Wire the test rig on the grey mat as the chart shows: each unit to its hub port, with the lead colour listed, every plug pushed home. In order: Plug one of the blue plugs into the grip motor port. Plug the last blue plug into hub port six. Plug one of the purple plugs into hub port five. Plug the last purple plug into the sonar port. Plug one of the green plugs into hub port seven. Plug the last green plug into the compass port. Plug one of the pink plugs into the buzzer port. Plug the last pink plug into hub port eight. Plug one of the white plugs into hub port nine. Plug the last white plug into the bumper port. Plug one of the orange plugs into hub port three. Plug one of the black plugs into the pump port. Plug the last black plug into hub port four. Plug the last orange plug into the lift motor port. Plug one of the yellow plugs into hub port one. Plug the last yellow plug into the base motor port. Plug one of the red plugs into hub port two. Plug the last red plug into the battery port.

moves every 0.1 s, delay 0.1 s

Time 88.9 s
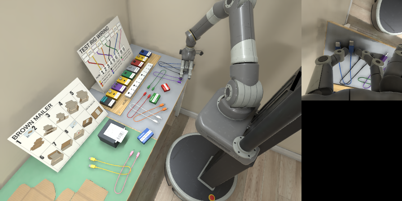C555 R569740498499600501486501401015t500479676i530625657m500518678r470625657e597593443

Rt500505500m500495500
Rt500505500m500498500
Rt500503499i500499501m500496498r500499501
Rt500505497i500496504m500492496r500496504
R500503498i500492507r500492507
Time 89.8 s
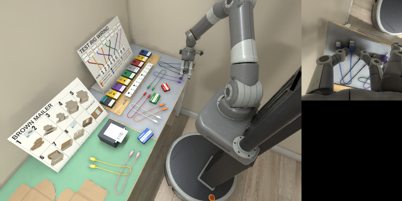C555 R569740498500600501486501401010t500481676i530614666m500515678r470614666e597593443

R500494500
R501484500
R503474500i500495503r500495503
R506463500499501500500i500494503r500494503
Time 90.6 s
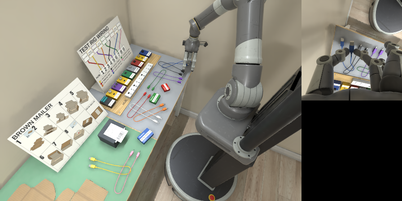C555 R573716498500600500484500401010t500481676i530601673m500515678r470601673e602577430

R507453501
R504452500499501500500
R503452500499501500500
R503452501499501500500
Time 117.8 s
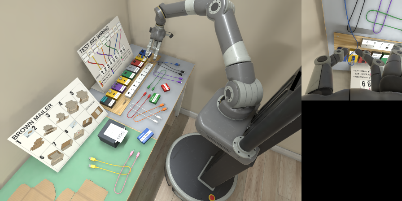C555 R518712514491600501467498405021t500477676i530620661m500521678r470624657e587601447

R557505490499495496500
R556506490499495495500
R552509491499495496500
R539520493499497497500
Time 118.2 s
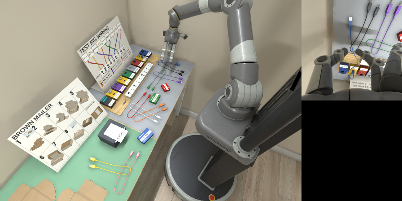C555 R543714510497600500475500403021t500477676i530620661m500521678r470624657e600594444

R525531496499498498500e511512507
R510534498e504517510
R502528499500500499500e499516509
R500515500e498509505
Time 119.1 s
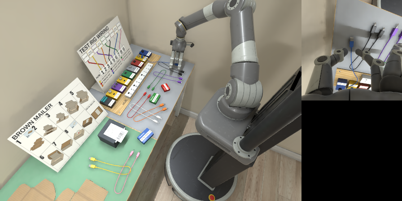C555 R552730509500600500478500403021t500477676i530620661m500521678r470624657e602601448

R500517500
R500519500
R501517499
R501513500501500500500
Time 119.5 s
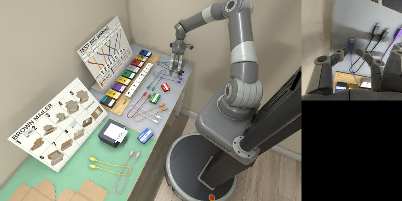C555 R552737509500600499478499403021t500477676i530620661m500521678r470624657e601606450

R500510500
R500505500
hold
hold
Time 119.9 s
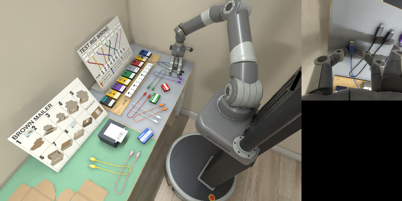C555 R552740509500600500478500403021t500477676i530620661m500521678r470624657e601607451

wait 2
Rt500504500m500495500
hold
R500502500t500504500m500494500
Rt500504500m500494499
R500501500t500504500m500494500
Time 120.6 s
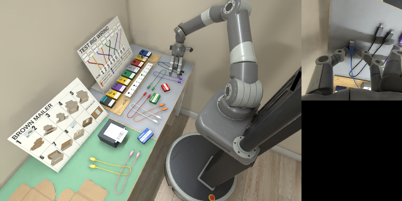C555 R552740509500600500478500403014t500480676i530620661m500518678r470624657e601607451

Rt500501500m500498500
Rt500502499i500503497m500496498r500499501
R500502500t500504498i500499500m500493497r500494505
Ri500496503r500493506
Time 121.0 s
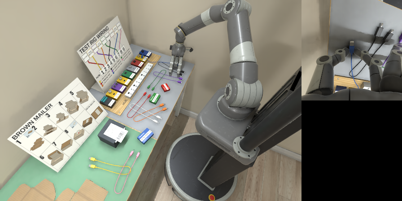C555 R552740509500600500478500403011t500481676i530620661m500516678r470624657e601607451

R500494500t500505499i500496503m500492498r500492506
R500485500i500497502r500492506
R500473500r500492506
R500463499t500505498i500501499m500493497r500492505
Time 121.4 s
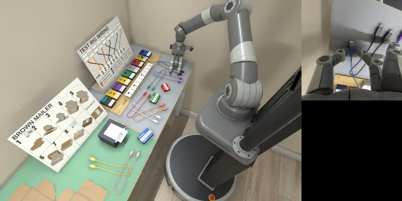C555 R552735509500600500478500403010t500482676i530610669m500515678r470614665e601603449

R494457499500498500500r500492505
R484458498499494500500i500503498r500492505
R469468496499490499500r500493504
R456484494499485499500
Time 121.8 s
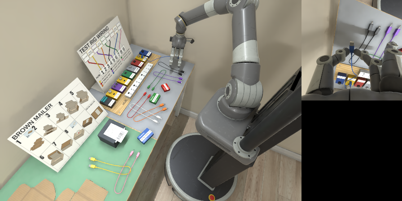C555 R548717508500600500484500401010t500482676i530607671m500516678r470604671e599594444

R447495492499482500500
R445499492500481500500
R446501492501481500500
R446503492500482500500
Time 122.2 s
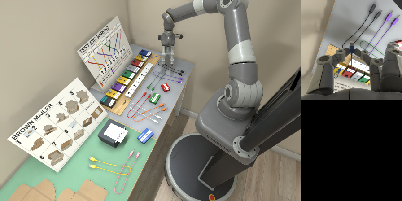C555 R525715505500600500512500401010t500482676i530609670m500516678r470601673e586599446

R455511494500485500500
R469524496500489500500e481524507
R484531497500494501500
R495530499501498501500
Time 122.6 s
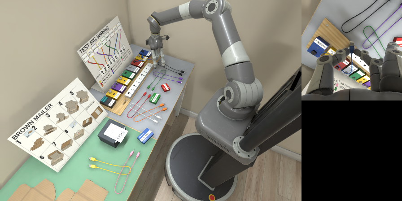C555 R507722502501600499532499405010t500482676i530609670m500516678r470601673e576609449

R500521501
R500509500
R500501500
hold
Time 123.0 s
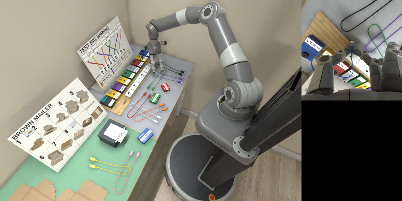C555 R507730502500600500533500405010t500482676i530609670m500516678r470601673e575612450

hold
R500506500
R501512500500500499500
R501511500502499494500
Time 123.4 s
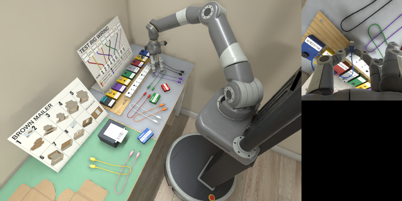C555 R507731502500600500532500405010t500482676i530609670m500516678r470601673e574613450

R500507500504499488500
R500505499505500484500
R501505500506501482500
R500504500506500482500
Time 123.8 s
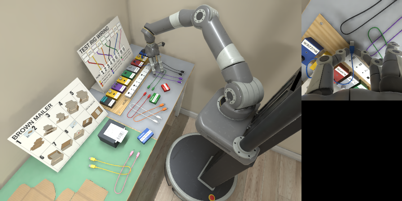C555 R507734502518598506533500406010t500483675i530609670m500516678r470601673e560616446

R500503499506500481500
R499504499507500481500
R498505500507500482500
R499505500506500482500
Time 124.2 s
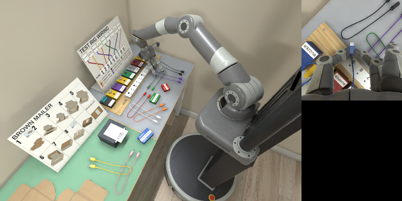C555 R508735502544589515533500406009t500483675i530609670m500515678r470601673e543625439

R498506499505500484500
R497506498504500489500
R498504498503500494500
hold
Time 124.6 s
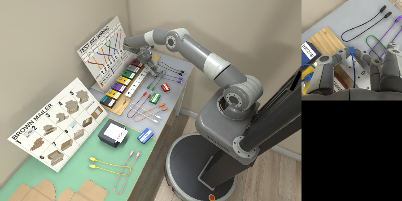C555 R507737502559578520533500406010t500483675i530609670m500516678r470601673e534636433

R500500500
R502494501500500501500
R504487501499500504500
R505480501497500508500
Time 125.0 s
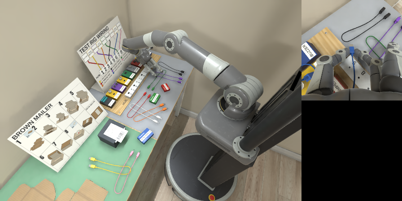C555 R508735502559578521533500406010t500482675i530609670m500516678r470601673e535632434

R504478501496500510500e526465512
R503485501498500507500
R501495501499500503500
hold
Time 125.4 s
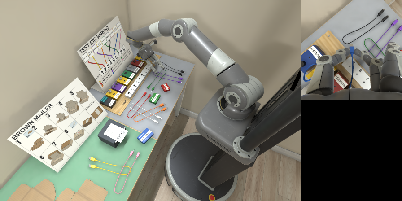C555 R509728502550585518533500406011t500482675i530609670m500516678r470601673e543622437

R500500500
hold
R503493497499500504500t500509496i500504497m500484493r500502499
R508480493496500511500t500517493m500472487
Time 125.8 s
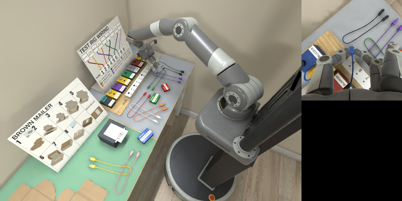C555 R509728502549585517533500406010t500482675i530609670m500516678r470601673e545619438

R511469487494503518500t500522490i500502498m500465482r500499501
R509464479492507525500i500501500m500466482r500496502
R500469472491512528500r500494503e558449498
R488481466492520527500i500501499e546465496
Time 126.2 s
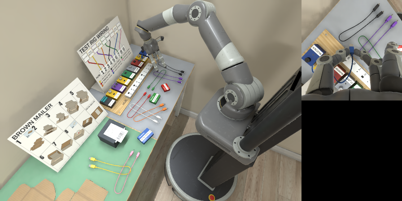C555 R512716495522597507526500404008t500483675i530608670m500515677r470600674e568596439

R478493463493525525500i500498501r500497502
R474499462495527525500i500495503r500498501
R473499466497527524500
R473499474499524520500i500495503
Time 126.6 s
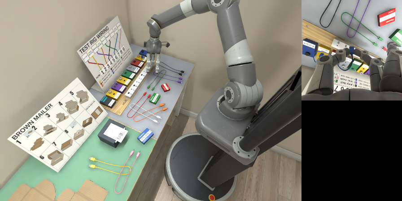C555 R502713479485599498489496401008t500483675i530606671m500515677r470596676e582587437

R474501484500519515500
R479503493501513510500
R483508499501509506500
R485517501500507504500
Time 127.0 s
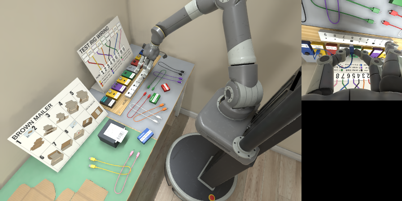C555 R492713473467594505465493407008t500483675i530602673m500515677r470595676e580584435

R488524501500505503500
R493526501
R498520501
R500509501
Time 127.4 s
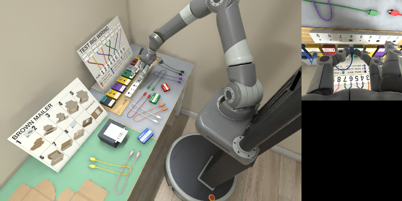C555 R487723473464593507460491409008t500483675i530602674m500515677r470595676e575590438

R500502500
hold
hold
R499505500503500504500
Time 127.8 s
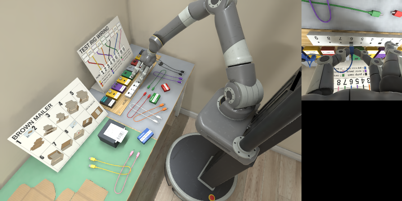C555 R487725474464593507460492409008t500483675i530602674m500515677r470595676e575590438

R499510499504500507500
R500510498503500505500
R500507500
R499506500501500501500
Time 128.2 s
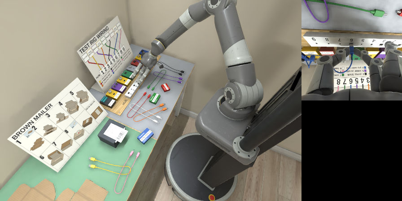C555 R487728474458590511460493409008t500483675i530602674m500515677r470595676e574591438

R500506500
hold
hold
R500502500
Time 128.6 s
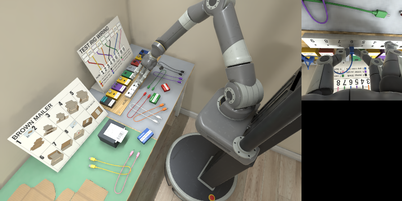C555 R487730474457590512460493409008t500483675i530602674m500515677r470595676e574592439

hold
hold
R500504500
R500508500
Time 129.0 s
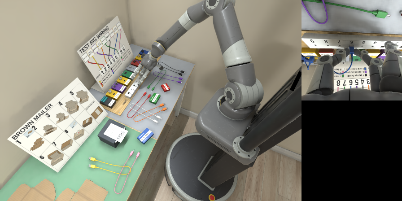C555 R487730474457590512460493409008t500483675i530602674m500515677r470595676e574592439

R500510500
R500511500
R500508500
hold
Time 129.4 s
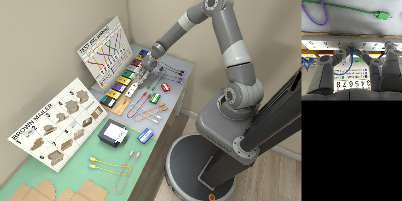C555 R487732474457589512460493409008t500484675i530602674m500515677r470595676e573593439

hold
R500503499
R500500499t500516493i500499500m500474488
R500499499t500506498m500491497
Rt500499500i500501500m500501500
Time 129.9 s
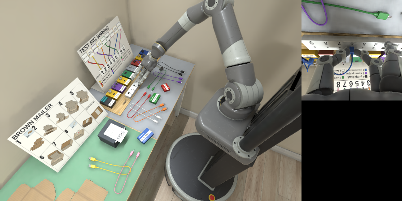C555 R487731474457590512460493409009t500483675i530601674m500515678r470595676e573593439

Rt500498500m500502500
Rt500497499m500503499
hold
Ri500499500m500502500
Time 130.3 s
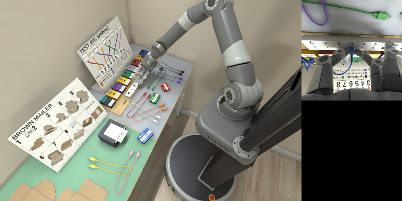C555 R487731473457590512460493409015t500480675i530603674m500518677r470595676e573593439

hold
hold
hold
R500488500499500499500
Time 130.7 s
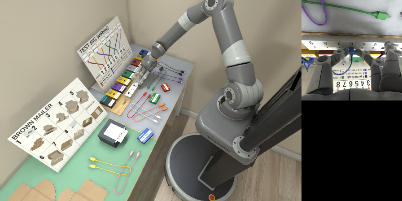C555 R487731473457590512460493409017t500479674i530602674m500519678r470595676e573593439

R501475500499500497500i500504497r500505497
R504463500497501491500
R508457498495501485500t500499501i500513492m500501500r500515492
R523463497495500484500t500498501i500515490r500519488
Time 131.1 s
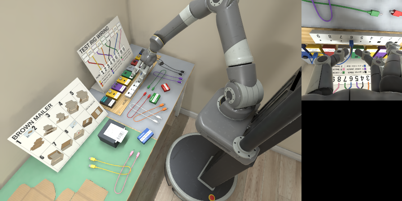C555 R488719473466594509459494409017t500479674i530605671m500519678r470600674e575587435

R540476497496499486500i500514490r500519488
R553490499497498490500i500506495r500513491
R557500499497498492500i500505496r500508494
R559505499498498493500i500505496m500501501
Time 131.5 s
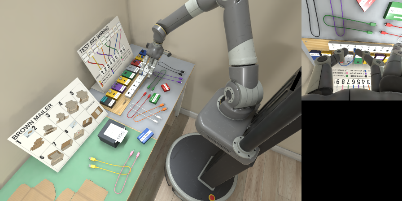C555 R510711472484599504460497408019t500478675i530621661m500520678r470622659e583577429

R559505499498498494500r500502498
R559504499498498494500m500501500
R559505499498498494500r500502498
R558506498498499494500i500501499r500503497
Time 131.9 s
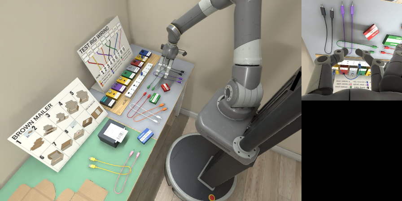C555 R536713472493600501463498407020t500478675i530624658m500521678r470622660e594573426

R555509498499499494500
R542520499499498495500
R527531500499499496500r500504496
R512534500
